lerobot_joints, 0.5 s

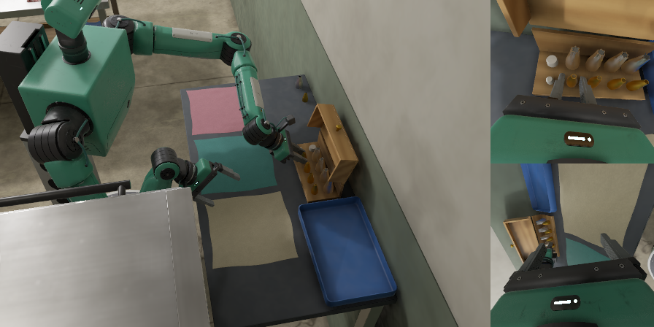R joints 21 14 -8 140 -156 109 -89, 528 -196 992, 68 24 -69, -60 -36 -71, 110. L joints 78 19 -93 90 29 -84 93, 744 64 897, 72 21 -66, 27 -96 -2, 29. Torso joints 609. Base. Camera 750 -1061 2126, -12 65 -75, 99 17 0
{"right_j1.pos": 20.9, "right_j2.pos": 14.1, "right_j3.pos": -7.7, "right_j4.pos": 140.3, "right_j5.pos": -155.6, "right_j6.pos": 108.8, "right_j7.pos": -89.4, "right_grip.pos": 100, "left_j1.pos": 78.1, "left_j2.pos": 19.3, "left_j3.pos": -92.8, "left_j4.pos": 90.2, "left_j5.pos": 28.9, "left_j6.pos": -84.2, "left_j7.pos": 92.6, "left_grip.pos": 27, "t1.pos": 609.0, "forward.pos": 0.0, "left.pos": 0.0, "turn_left.pos": 0.0}

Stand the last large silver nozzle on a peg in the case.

{"right_j1.pos": 21.0, "right_j2.pos": 14.1, "right_j3.pos": -7.7, "right_j4.pos": 140.3, "right_j5.pos": -155.7, "right_j6.pos": 108.8, "right_j7.pos": -89.4, "right_grip.pos": 100, "left_j1.pos": 81.5, "left_j2.pos": 23.7, "left_j3.pos": -91.4, "left_j4.pos": 99.8, "left_j5.pos": 32.1, "left_j6.pos": -90.1, "left_j7.pos": 93.5, "left_grip.pos": 34, "t1.pos": 608.7, "forward.pos": 0.0, "left.pos": 0.1, "turn_left.pos": 0.0}
